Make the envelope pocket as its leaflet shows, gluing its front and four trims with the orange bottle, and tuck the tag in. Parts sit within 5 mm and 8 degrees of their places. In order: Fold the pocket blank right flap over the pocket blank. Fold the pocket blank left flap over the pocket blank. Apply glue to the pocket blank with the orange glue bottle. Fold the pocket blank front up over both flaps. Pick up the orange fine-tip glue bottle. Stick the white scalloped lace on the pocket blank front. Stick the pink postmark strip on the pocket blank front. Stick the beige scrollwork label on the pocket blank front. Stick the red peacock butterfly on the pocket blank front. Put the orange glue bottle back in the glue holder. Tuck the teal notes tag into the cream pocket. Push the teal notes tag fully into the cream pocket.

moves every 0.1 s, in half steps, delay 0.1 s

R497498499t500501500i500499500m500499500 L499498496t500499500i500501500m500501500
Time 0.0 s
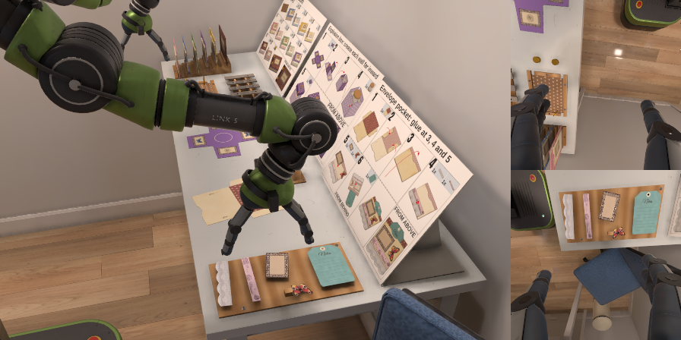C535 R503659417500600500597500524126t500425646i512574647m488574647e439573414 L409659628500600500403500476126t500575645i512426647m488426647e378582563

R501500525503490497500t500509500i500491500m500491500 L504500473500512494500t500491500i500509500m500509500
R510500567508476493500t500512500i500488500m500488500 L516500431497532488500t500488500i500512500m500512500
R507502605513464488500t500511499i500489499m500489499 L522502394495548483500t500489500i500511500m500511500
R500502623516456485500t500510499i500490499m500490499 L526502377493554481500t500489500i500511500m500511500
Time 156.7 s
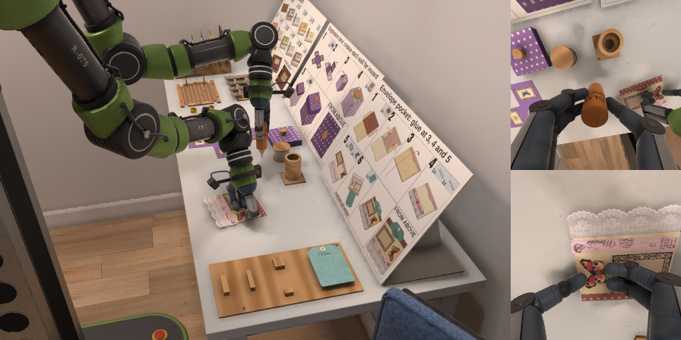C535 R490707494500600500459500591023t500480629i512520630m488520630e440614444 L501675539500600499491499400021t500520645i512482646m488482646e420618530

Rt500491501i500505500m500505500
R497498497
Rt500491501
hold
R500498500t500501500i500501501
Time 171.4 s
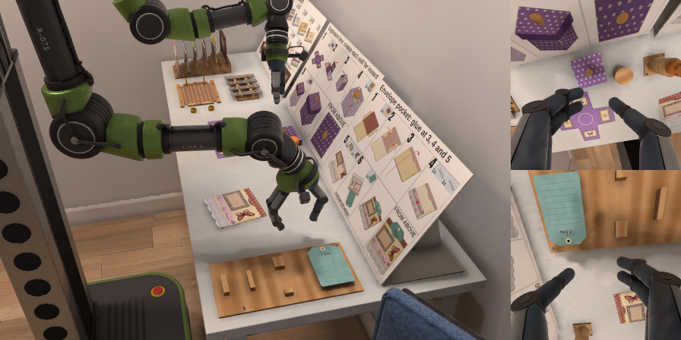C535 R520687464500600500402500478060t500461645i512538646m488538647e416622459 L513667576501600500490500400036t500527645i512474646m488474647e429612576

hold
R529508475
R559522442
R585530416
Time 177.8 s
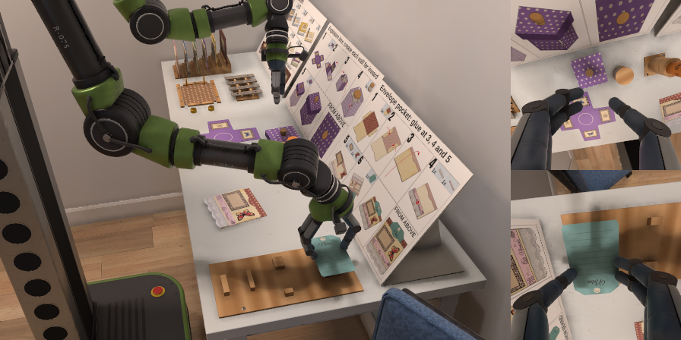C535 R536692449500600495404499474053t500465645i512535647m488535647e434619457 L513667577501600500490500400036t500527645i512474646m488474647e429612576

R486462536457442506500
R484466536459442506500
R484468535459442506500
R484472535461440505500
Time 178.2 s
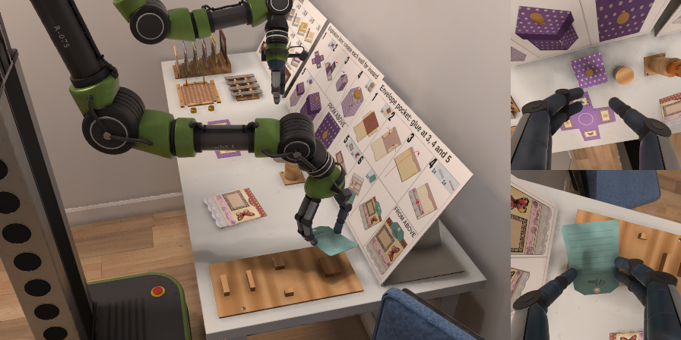C535 R533685455503595470418485444053t500465645i512535647m488535647e430620460 L513667577501600500490500400036t500527645i512474646m488474647e429612576

R486474534462440507500
R486478534462440507500
R484480535462440507500
R483482533464440506500
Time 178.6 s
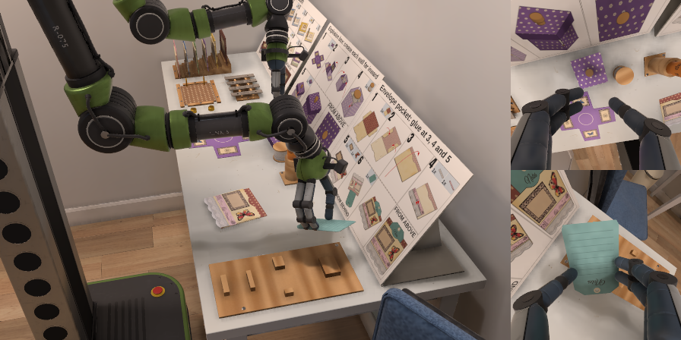C535 R531681460515586451444467424053t500465645i512535647m488535647e427620462 L513667577501600500490500400036t500527645i512474646m488474647e429612576

R483484533464440506500
R483488533464440508500
R483490533464438508500
R485490532466438507500
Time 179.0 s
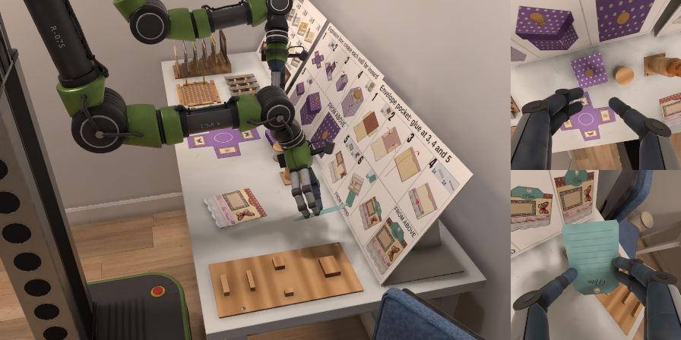C535 R529678466532575442475447419053t500465645i512535647m488535647e422621462 L513667577501600500490500400036t500527645i512474646m488474647e429612576

R482492531467438509500
R482494531467438509500
R484496530467438509500
R483498528468438511500
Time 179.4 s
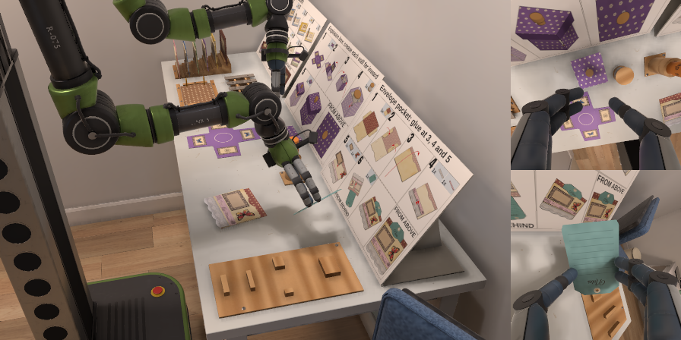C535 R526677471551564443508431428053t500465645i512535647m488535647e417622462 L513667577501600500490500400036t500527645i512474646m488474647e429611576

R483498528468438511500
R483500528470436510500
R483500528470436510500
R483500528470436512500
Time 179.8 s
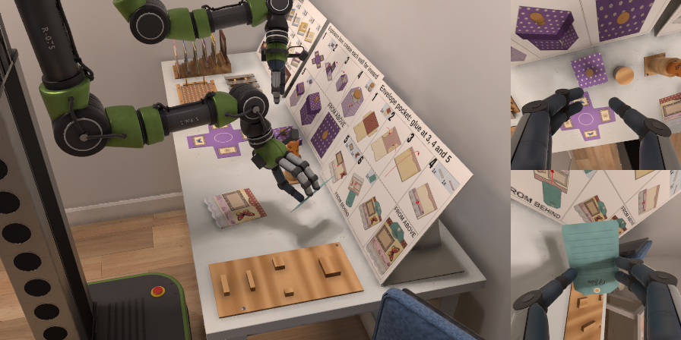C535 R524677477568558454536420452053t500465645i512535647m488535647e413622460 L513667577501600500490500400036t500527645i512474646m488474647e429611576

R483502528468438513500
R485502527469438514500
R486502529469438514500
R486502529472436516500
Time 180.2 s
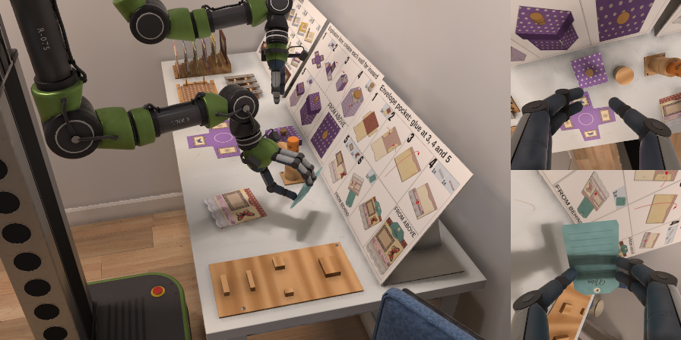C535 R522677482578556472554417485053t500465645i512535647m488535647e410622459 L513667577501600500490500400036t500527645i512474646m488474647e429611576

R486502529472436516500
R485504527472436516500
R487504527470438516500
R487506527471438518500
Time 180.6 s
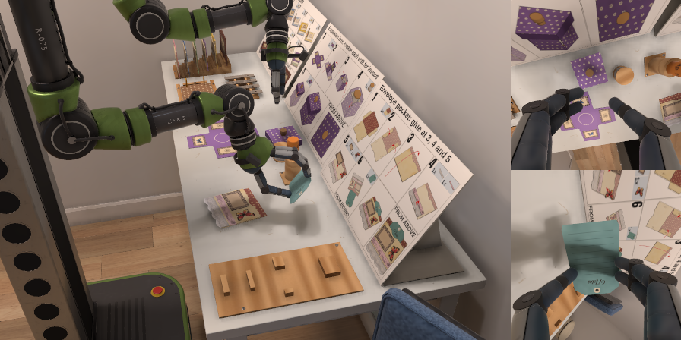C535 R520678488579560492560423522053t500465645i512535647m488535647e409622458 L513667577501600500490500400036t500527645i512474646m488474647e429611576

R488506529471438518500
R487510531471438520500
R488510530471438520500
R488512530470438523500
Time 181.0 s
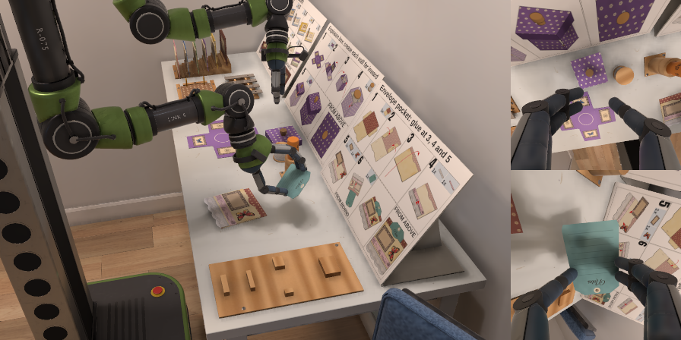C535 R517680493572569510553437557053t500465645i512535647m488535647e410622459 L513667577501600500490500400036t500527645i512474646m488474647e429611576

R488514530470438523500
R488518530471438525500
R489518532471440525500
R489522532471440525500
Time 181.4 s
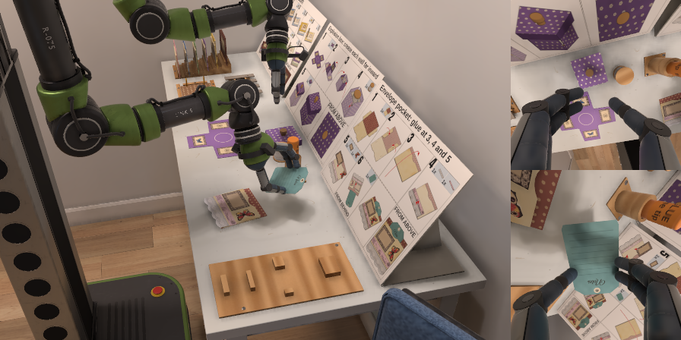C535 R515683499555581520533456584053t500465645i512535647m488535647e415622462 L513667577501600500490500400036t500527645i512474646m488474647e429611576

R489524532469440525500
R489528532470442527500
R488530535470442527500
R490534534469442530500
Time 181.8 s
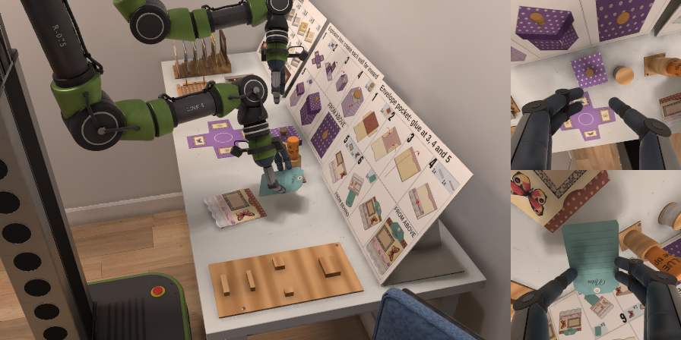C535 R513688505534592520505477597053t500465645i512535647m488535647e423621467 L513667577501600500490500400036t500527645i512474646m488474647e429611576

R488538535469442530500
R490542534469444530500
R490542534471448529500
R492528523478464520500
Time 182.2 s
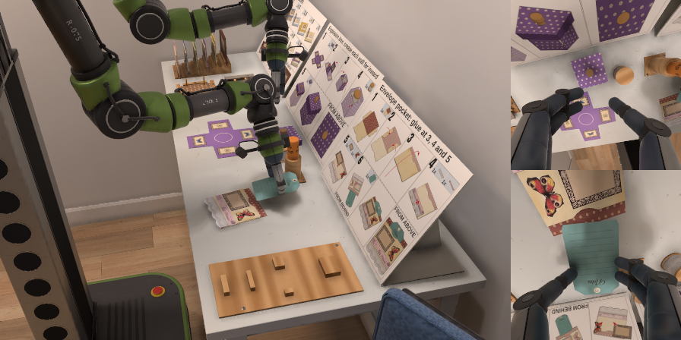C535 R511695511511599510473494596053t500465645i512535647m488535647e432618475 L513667577501600500490500400036t500527645i512474646m488474647e429612576

hold
hold
R497498499
hold
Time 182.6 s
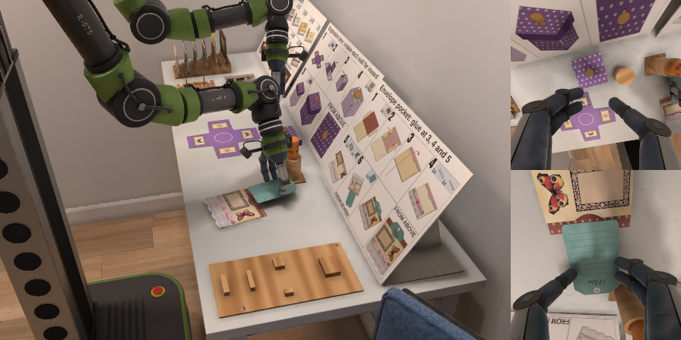C535 R510698513504600503463499593053t500465645i512535647m488535647e435617478 L513667577501600500490500400036t500527645i512474646m488474647e429612576

R499502498
R500514496501502502500
R501528493503504501500
R500530494503504501500
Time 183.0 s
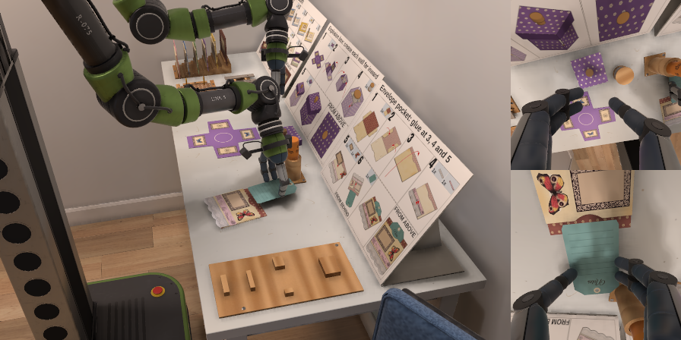C535 R510699513503600503463499593053t500465645i512535647m488535647e436616478 L513667577501600500490500400036t500527645i512474646m488474647e429612576

R499526496
R497514497
R497506499500500500500
hold
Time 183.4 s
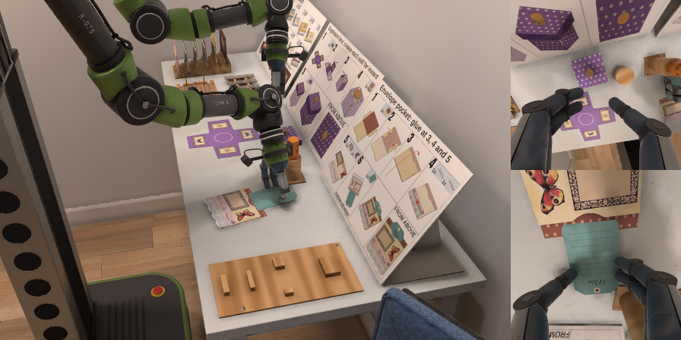C535 R510704512503600504464497593053t500465645i512535647m488535647e437616479 L513667577501600500490500400036t500527645i512474646m488474647e429612576

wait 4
R499500498
hold
hold
hold
R500498496500500500500t500501500i500498500m500499499
R500498494t500496501i500504500m500504500
